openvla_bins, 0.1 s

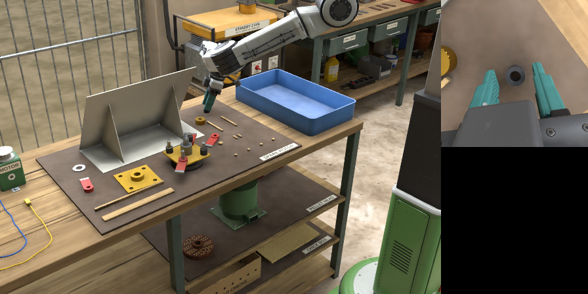R -55 -174 2023, -33 84 43, -14 -49 86, 45. Base. Camera 903, -1 -87 -50

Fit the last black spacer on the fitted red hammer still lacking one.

127 131 129 128 128 128 121 128 128 128
